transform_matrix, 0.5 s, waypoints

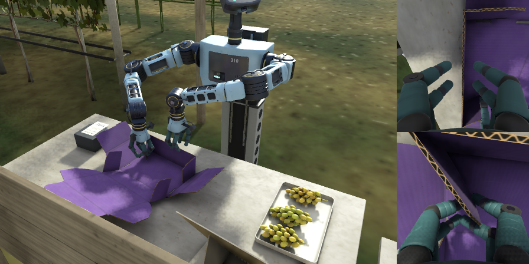R 503 -235 40, 6 1 -100, 5 100 1, 0, tips 16 6 123, 19 19 129, -19 2 123, -19 -8 126. L 445 -69 112, 0 0 -100, 99 -15 0, 33, tips 18 24 131, 19 -25 131, -19 -25 131, -19 25 131. Base. Camera 1341 543 856, -73 -42 -53, -49 87 -1
right matrix: -0.997 0.045 0.061 0.503 0.046 0.999 0.006 -0.235 -0.061 0.009 -0.998 0.040; gripper: 0.000; thumb: 0.016 0.006 0.123; index: 0.019 0.019 0.129; middle: -0.019 0.002 0.123; ring: -0.019 -0.008 0.126
left matrix: 0.152 0.988 0.001 0.445 0.988 -0.152 0.003 -0.069 0.004 0.000 -1.000 0.112; gripper: 0.033; thumb: 0.018 0.024 0.131; index: 0.019 -0.025 0.131; middle: -0.019 -0.025 0.131; ring: -0.019 0.025 0.131
base: 0.000 0.000 0.000

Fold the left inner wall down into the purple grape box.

right matrix: -0.996 0.046 0.075 0.503 0.045 0.999 -0.005 -0.234 -0.076 -0.002 -0.997 0.038; thumb: 0.018 0.022 0.110; index: 0.019 -0.002 0.120; middle: -0.019 -0.007 0.118; ring: -0.019 0.006 0.117
left matrix: 0.152 0.988 0.002 0.445 0.988 -0.152 0.003 -0.069 0.003 0.001 -1.000 0.069; gripper: 0.014; thumb: 0.018 0.013 0.131; index: 0.019 -0.016 0.131; middle: -0.019 -0.016 0.131; ring: -0.019 0.014 0.131
